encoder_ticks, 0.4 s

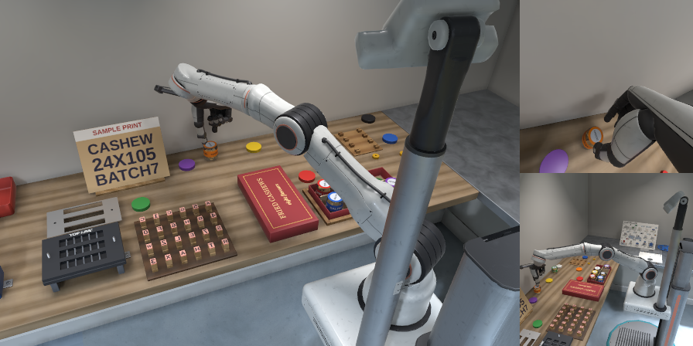R joints -26 56 42 -62 85 54, 825 238 102, 0 -1 -100, 71 -70 1, 33, tips 21 29 177, 22 104 178, 9 62 105, -14 57 94, -30 56 84. Torso joints 443. Camera -435 537 914, 74 -29 -61, -35 -93 1
1753,2680,2529,1344,3021,2663,33,21,29,177,22,104,178,9,62,105,-14,57,94,-30,56,84,443

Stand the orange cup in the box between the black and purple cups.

1754,2688,2541,1353,3002,2679,38,22,25,177,22,108,178,9,62,105,-14,57,94,-30,56,84,443
